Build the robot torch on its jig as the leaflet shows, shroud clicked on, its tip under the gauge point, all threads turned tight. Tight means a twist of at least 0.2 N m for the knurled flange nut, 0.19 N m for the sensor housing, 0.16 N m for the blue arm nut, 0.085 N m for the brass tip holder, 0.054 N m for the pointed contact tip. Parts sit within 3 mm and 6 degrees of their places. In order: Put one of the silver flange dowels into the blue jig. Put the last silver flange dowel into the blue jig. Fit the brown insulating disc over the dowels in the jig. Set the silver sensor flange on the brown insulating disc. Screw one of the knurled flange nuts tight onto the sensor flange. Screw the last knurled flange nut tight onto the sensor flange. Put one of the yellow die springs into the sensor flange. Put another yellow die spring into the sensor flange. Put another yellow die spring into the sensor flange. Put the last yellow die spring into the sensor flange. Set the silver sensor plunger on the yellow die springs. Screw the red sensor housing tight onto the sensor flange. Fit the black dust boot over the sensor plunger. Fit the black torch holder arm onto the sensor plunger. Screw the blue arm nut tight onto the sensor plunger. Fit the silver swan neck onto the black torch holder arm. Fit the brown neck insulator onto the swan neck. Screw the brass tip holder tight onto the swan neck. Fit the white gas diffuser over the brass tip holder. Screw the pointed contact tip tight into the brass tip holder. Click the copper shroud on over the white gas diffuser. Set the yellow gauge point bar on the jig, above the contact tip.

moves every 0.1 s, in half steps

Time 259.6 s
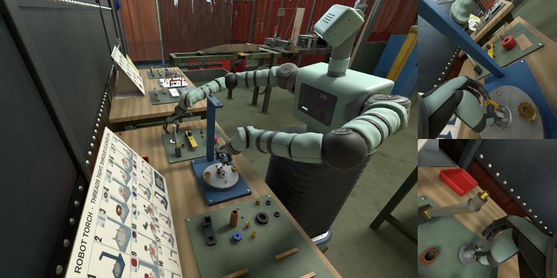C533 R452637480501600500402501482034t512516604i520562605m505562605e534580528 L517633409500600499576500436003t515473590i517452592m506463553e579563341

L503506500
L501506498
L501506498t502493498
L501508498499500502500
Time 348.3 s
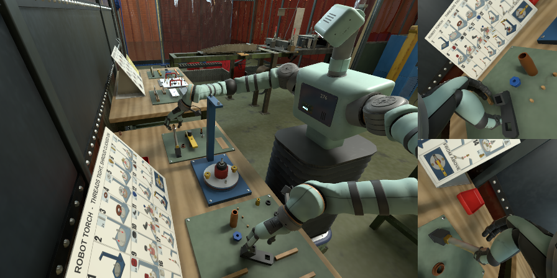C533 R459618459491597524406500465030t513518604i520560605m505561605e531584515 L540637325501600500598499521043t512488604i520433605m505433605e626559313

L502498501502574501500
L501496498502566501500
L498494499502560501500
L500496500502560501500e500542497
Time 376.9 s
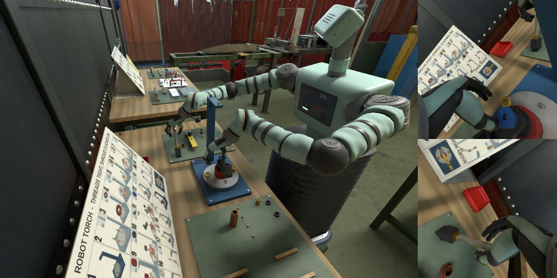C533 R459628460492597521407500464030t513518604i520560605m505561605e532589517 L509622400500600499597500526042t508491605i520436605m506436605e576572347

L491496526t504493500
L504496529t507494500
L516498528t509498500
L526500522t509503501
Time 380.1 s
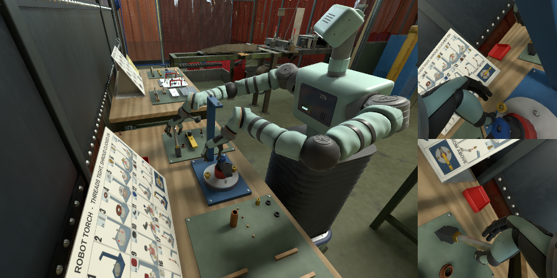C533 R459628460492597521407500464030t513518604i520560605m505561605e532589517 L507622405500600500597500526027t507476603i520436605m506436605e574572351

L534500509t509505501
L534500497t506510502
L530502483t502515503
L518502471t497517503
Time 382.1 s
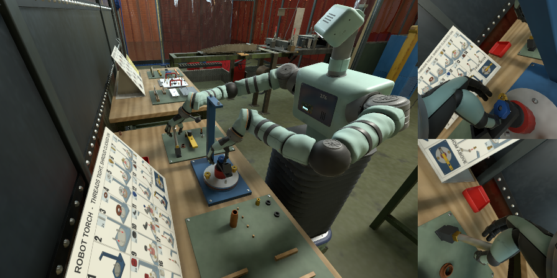C533 R459628461492597521407500464030t513518604i520560605m505561605e532589517 L512622401500600500597500526039t511488605i520436605m506436605e577573345

L473498501
L476498514t505493499
L484496526t506493499
L496496530t508494499
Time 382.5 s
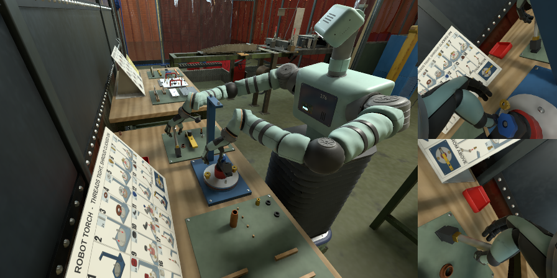C533 R459628460492597521407500464030t513518604i520560605m505561605e532589517 L507622402500600500597500526033t510481604i520436605m506436605e575573349

L510498532t507500500
L522496523t504502501
L528496510t500504501
L529498496t497504501
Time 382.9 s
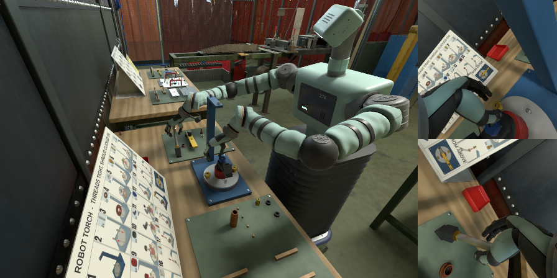C533 R459628461492597521407500464030t513518604i520560605m505561605e532589517 L509622407500600499597500526032t517481604i520436605m506436605e574573351

L525498485t496504500
L516498477t495503500
L507498469t493503500
L496496471t492500500
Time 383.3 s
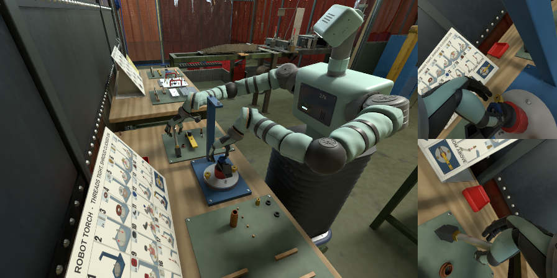C533 R459628461492597521407500464030t513518604i520560605m505561605e532589517 L513623404500600500597500526041t517489605i520436605m506436605e577573346

L485498475t492497500
L477498487t496495499
L473498501t499494499
L477496512t501494500
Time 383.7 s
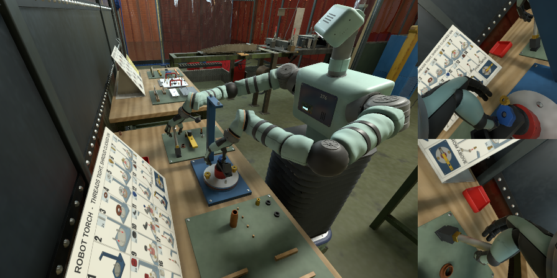C533 R459628460492597521407500464030t513518604i520560605m505561605e532589517 L509623400500600500597500526038t508487604i520436605m506436605e576573347

L487496523t503496500e487498523
L498496527t505497501e488496521
L510496529t506501501
L522498523t507505501
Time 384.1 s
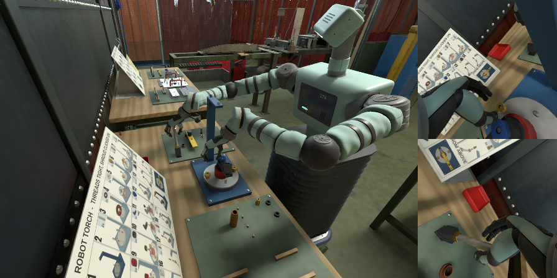C533 R459628460492597521407500464030t513518604i520560605m505561605e533589517 L507622405500600500597500526029t510478604i520436605m506436605e574572351

L531500513t505508501
L533500501t503512501
L530498486t499511501
L520498475t498507500
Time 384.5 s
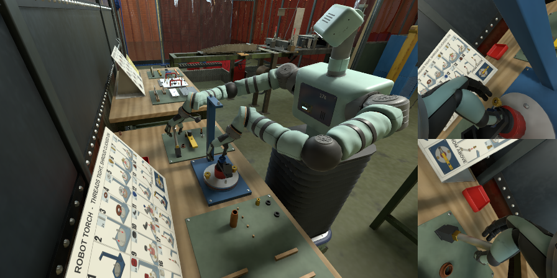C533 R459628461492597521407500464030t513518604i520560605m505561605e533589517 L512623407500600499597500526035t517484604i520436605m506436605e575572349

L507498469t496505500
L493496474t496501500
L484496479t496498500
L478498489t497496500
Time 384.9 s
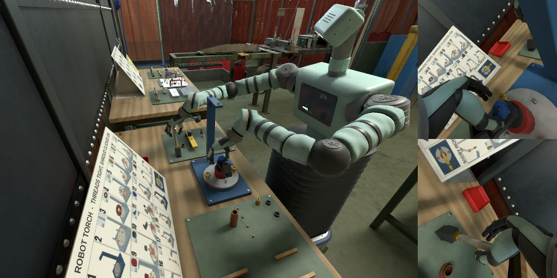C533 R459628461492597521407500464030t513518604i520560605m505561605e533589517 L512623401500600500597500526045t513494604i520436605m506436605e577572345

L474498500t499492500
L479496513t501492500
L484496523t505490500
L497496529t506493500
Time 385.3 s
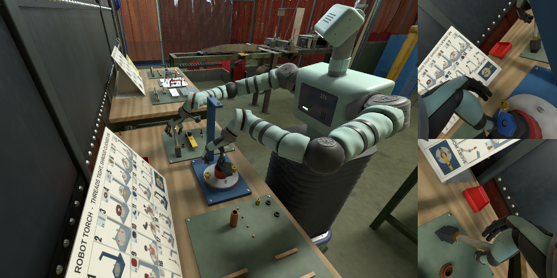C533 R459628460492597521407500464030t513518604i520560605m505561605e532589517 L507623402500600499597500526038t504487604i520436605m506436605e575573349

L510496532t510495501
L519496531t514497502
L528496526t518500502
L534500518500492500500t516508502
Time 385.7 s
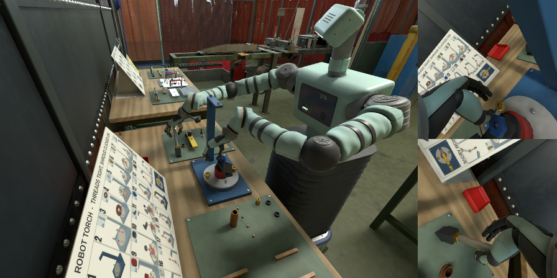C533 R459628460492597521407500464030t513518604i520560605m505561605e533589517 L509622406500600500597500525022t510471602i520436605m506436605e574572350

L535502511500482500500t512515502
L530500498502474501500t505516502
L524500486502472501500t496507501
L517500486500480500500t492502500
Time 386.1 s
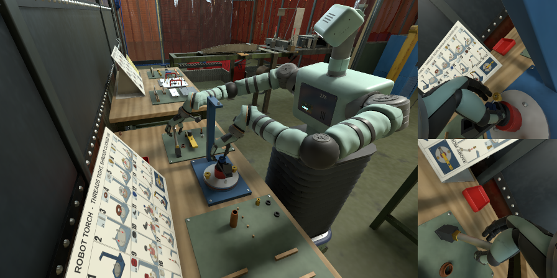C533 R459628461492597521407500464030t513518604i520560605m505561605e533589517 L515623406499600500591501542038t521486605i520436605m506436605e574572351

L509498492
L504496498498498499500
hold
Lt499500500
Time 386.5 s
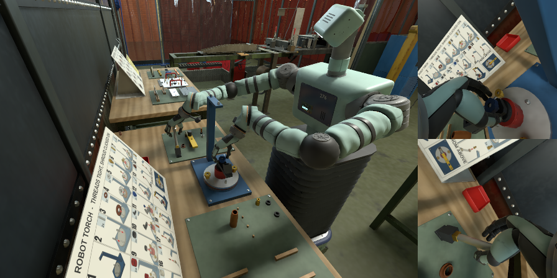C533 R459628461492597521407500464030t513518604i520560605m505561605e533589517 L516623405500600500589500545037t513486604i520436605m506436605e574571351

hold
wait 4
L503498497
hold
hold
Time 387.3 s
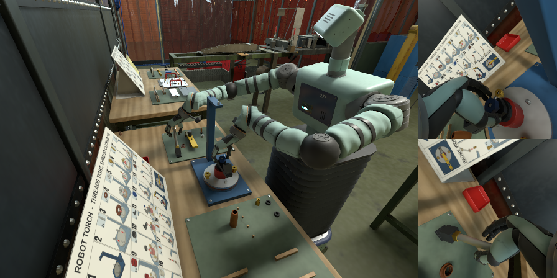C533 R459628461492597521407500464030t513518604i520560605m505561605e533589517 L516623405500600499589500545037t513486604i520436605m506436605e574572351

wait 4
L503496503t500495500i500505500m500505500
L503496503500504500500
Lt500495500
L503498500502504501500t500496500i500504500m500505500
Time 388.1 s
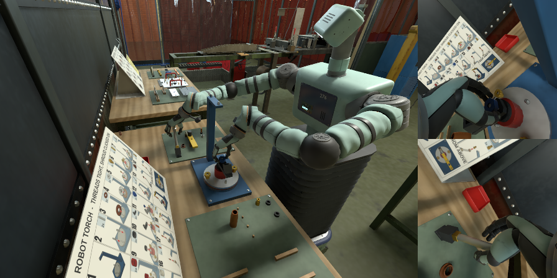C533 R459628461492597521407500464030t513518604i520560605m505561605e533589517 L516623406500600499590500544028t513481604i520441605m506441605e574572351

L503498500502506501500t500496500i500504500
L503496500500504500500t500496500i500504500m500504500
L503496500500504500500t500496500i500505500m500499500
L503498500500504500500t500501500i500505500
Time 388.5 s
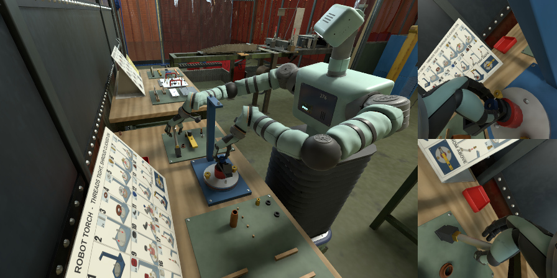C533 R459628461492597521407500464030t513518604i520560605m505561605e533589517 L516623406500600500592500540022t513479605i520445605m506443605e574572350

L504498498500504500500t500495499i500502499m500503499
L504496498500508500500t501485496i499506498m500508498
L503496500500518500500t501483495m499509497
L503496500500530500500t501482494i499508497m499509497
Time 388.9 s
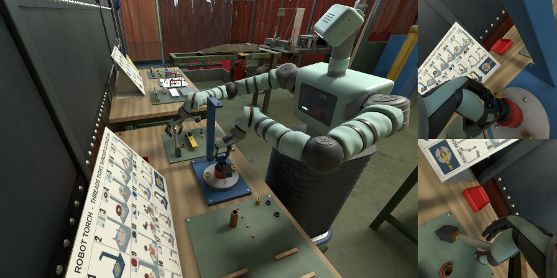C533 R459628461492597521407500464030t513518604i520560605m505561605e533589517 L516623406500600500594500533020t514477604i520446605m505444605e575573348

L503496500500536500500t501481493i499509497m499509496
L503496497500536500500t500481493i499510497m500510496
L503496497502536501500t498478492i498512496m500511496
L503496500502536501500t497476491i498513496m500511496
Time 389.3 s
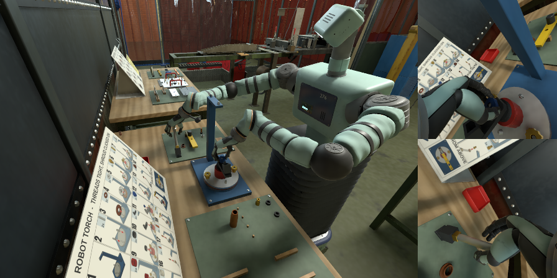C533 R459628461492597521407500464030t513518604i520560605m505561605e533589517 L516623406500600500600500506018t518476604i520445605m505445605e579574343

L503496500500536500500t496475490i498514495m500511495
L503496500500536500500
L503496500500536500500t494475489
L503496500500534500500
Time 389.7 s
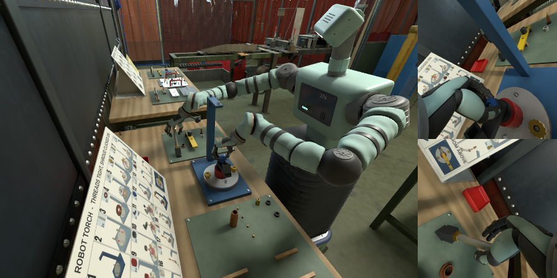C533 R459628461492597521407500464030t513518604i520560605m505561605e533589517 L516623406500600500598500482017t519475604i520446605m504446604e582575340

L501496498502522501500
Lt491476490m501512495
hold
hold
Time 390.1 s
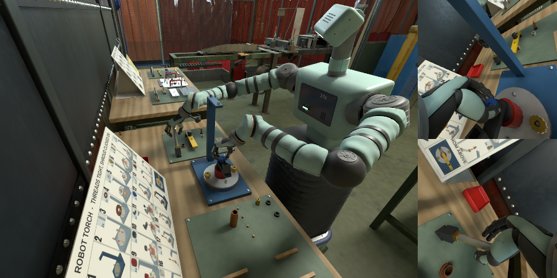C533 R459628461492597521407500464030t513518604i520560605m505561605e533589517 L516623406499600500595501470016t520475604i520446605m503446604e583576338

Lt489476490
hold
hold
L501496498500500500500t495488496i499506498m501506498
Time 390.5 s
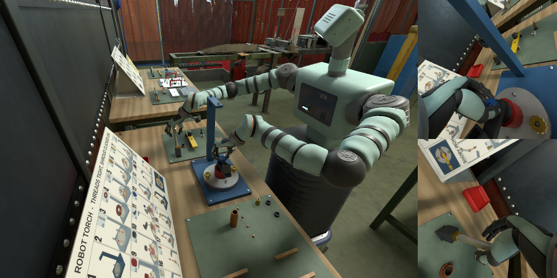C533 R459628461492597521407500464030t513518604i520560605m505561605e533589517 L516623406499600500595501470016t519475604i520446605m503446605e583576338

L501496498498496499500t501500500i500499500m500501500e496492502
L503496497498492499500t500501500m500499500e495492503
L504496498500484500500t499501500i500499500m500498500e495496503
L504498498500454500500t499501500i500498500m500497500
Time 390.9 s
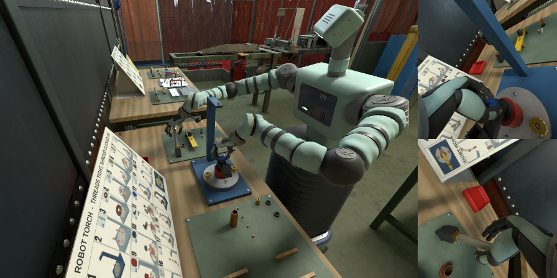C533 R459628461492597521407500464030t513518604i520560605m505561605e532589517 L516623405500600500598500482021t521477604i520444605m503444605e582574339

L503498500501424498500t499502500i500498500m500497500
L502496501500410500500t496507500i499494500m501494500
L502496501499412502500t495506500m501496500
L503496500499446502500t495504500i500497500m502497500
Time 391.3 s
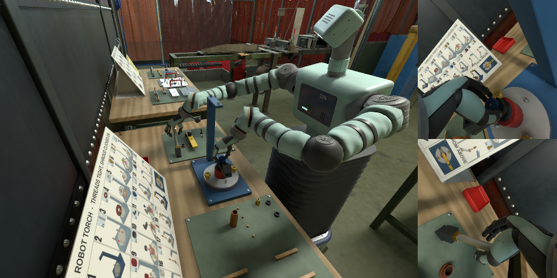C533 R459628461492597521407500464030t513518604i520560605m505561605e532589517 L516623405500600501591500542032t517483604i520438605m504439605e575572349

L504496501t496502500i500499500
hold
hold
Lt499497500i500502500m500502500
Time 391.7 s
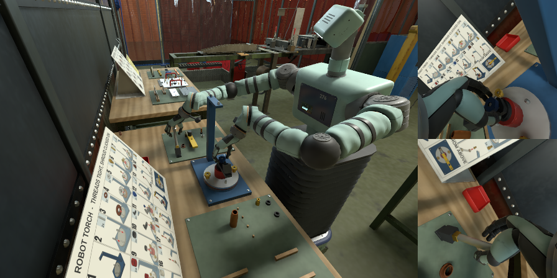C533 R459628460492597521407500464030t513518604i520560605m505561605e532589517 L516623405500600500589500545033t514484604i520438605m505438605e574571350

L503498500500502500500t499495500i500505500m500504500
L503498500500504500500m500504500
L501496498500506500500t499496500i500505500m500504500
L501496498500506500500t500497500i500505500m500504500
